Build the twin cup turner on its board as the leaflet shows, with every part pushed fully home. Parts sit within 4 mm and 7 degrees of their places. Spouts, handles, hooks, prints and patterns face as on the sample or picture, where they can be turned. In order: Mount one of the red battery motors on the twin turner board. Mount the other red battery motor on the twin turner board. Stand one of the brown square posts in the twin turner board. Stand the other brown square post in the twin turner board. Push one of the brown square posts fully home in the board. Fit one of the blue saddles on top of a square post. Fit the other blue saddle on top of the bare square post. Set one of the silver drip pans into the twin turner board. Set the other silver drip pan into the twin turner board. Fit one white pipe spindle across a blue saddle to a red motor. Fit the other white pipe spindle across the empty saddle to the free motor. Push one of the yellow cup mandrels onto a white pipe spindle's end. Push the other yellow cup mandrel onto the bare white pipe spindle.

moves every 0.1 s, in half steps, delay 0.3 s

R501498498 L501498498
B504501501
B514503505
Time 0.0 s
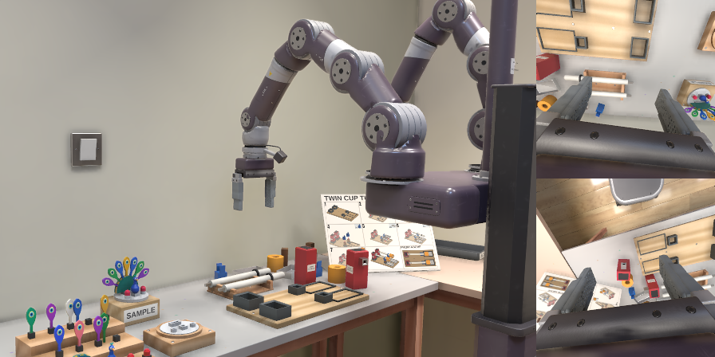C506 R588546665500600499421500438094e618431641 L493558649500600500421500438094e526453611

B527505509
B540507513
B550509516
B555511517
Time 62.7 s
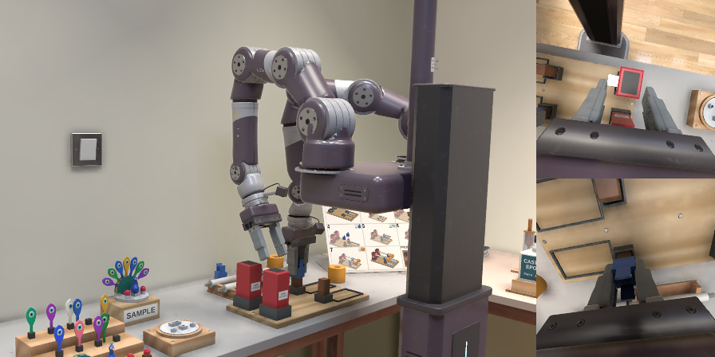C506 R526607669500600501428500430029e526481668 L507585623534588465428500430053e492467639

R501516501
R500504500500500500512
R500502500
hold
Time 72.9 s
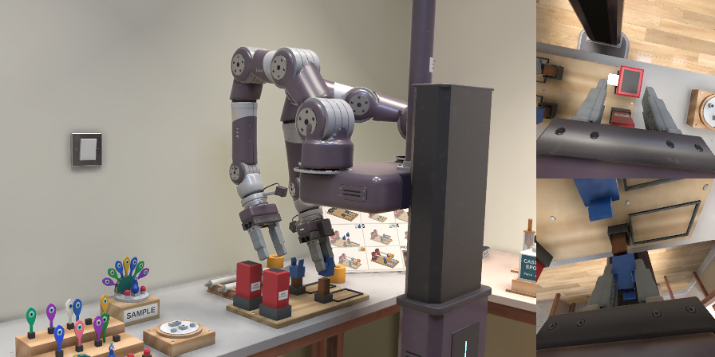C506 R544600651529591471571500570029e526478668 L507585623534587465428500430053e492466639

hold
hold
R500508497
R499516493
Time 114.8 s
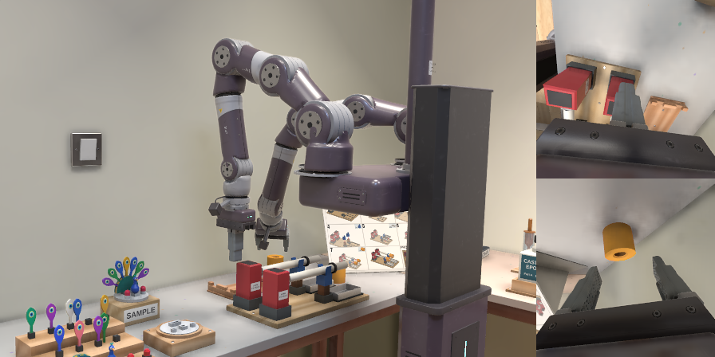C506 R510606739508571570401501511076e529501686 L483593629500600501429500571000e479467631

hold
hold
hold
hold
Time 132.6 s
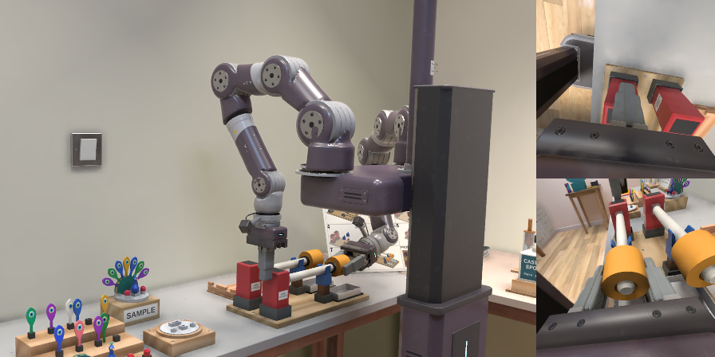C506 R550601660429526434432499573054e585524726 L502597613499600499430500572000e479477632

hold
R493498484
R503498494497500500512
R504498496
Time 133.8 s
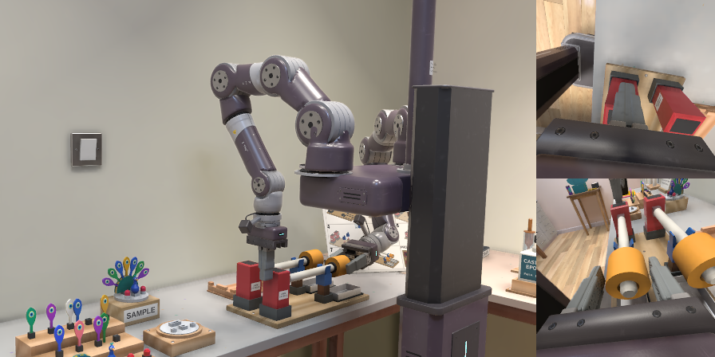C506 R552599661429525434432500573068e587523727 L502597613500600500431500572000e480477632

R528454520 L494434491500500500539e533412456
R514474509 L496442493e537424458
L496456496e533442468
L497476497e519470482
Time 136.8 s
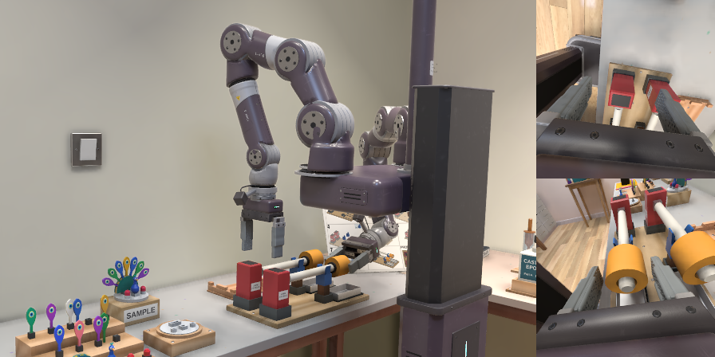C506 R552600662432531434430500572072e587519728 L499580610500600500431500572094e486455619

hold
hold
hold
hold
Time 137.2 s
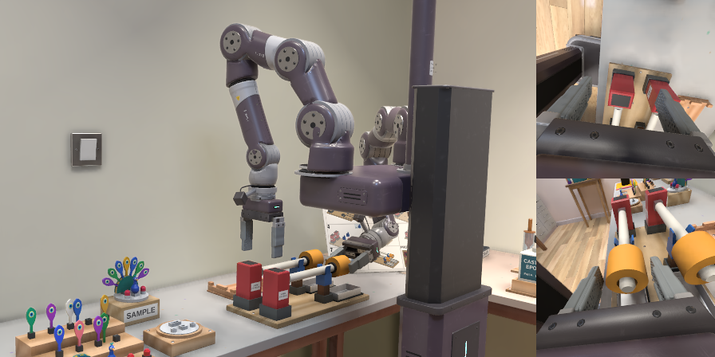C506 R553600661432531434430500572070e587519728 L499580610500600500431500572094e486455619

hold
R514482511
R529462524500500500524
R539440534
R542428537500500500500
R534434529
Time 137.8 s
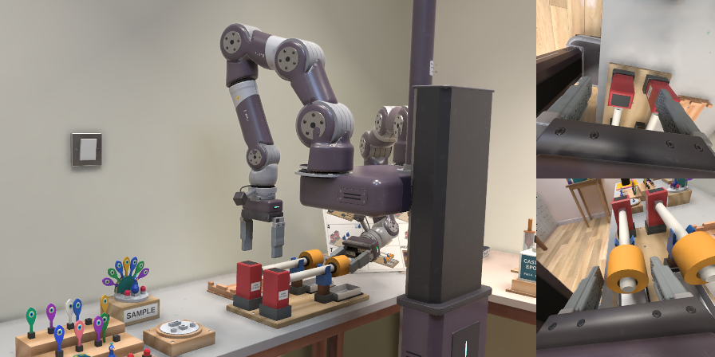C506 R553598662432531434430500572070e589518728 L499580610500600500431500572094e486455619

R522448517
R510470507
hold
hold
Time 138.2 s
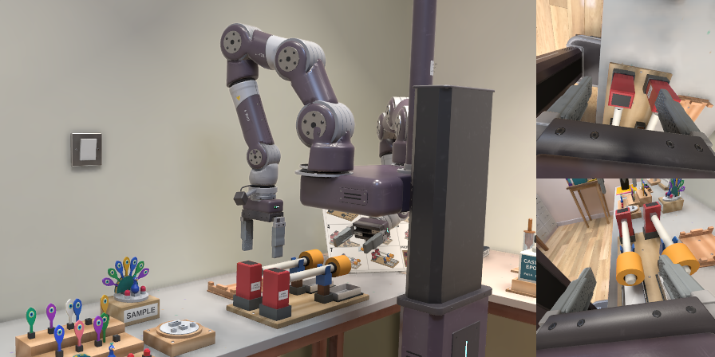C506 R562584670432532434431500572094e602500731 L500580610500600500431500572094e486455619

R501498499
hold
hold
hold
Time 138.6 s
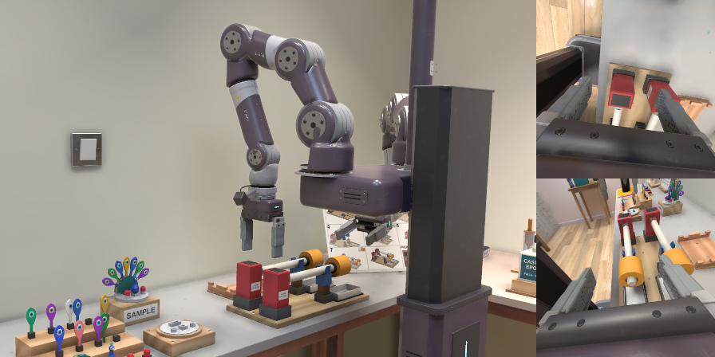C506 R562582671432531434431500572094e603499731 L499580610500600500431500572094e486455619

hold
hold
hold
hold
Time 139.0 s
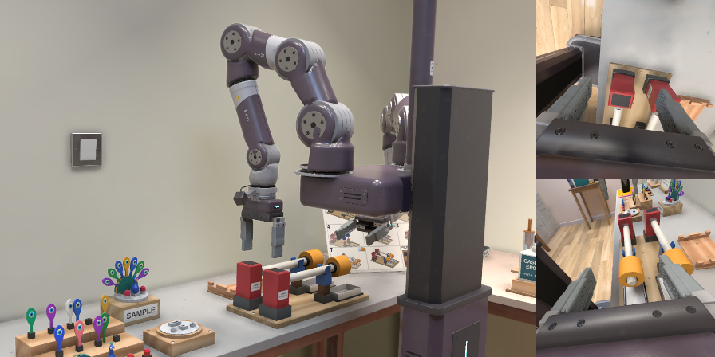C506 R563582671432531434430500572094e603499731 L499580610500600500431500572094e486455619

hold
hold
hold
hold
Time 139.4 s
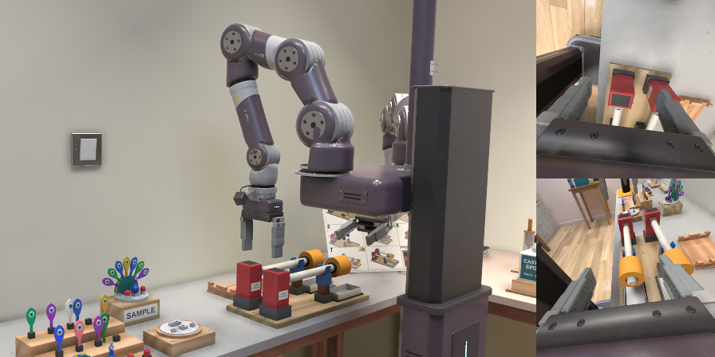C506 R563582671432531434430500572094e603499731 L499580610500600500431500572094e486455619

done
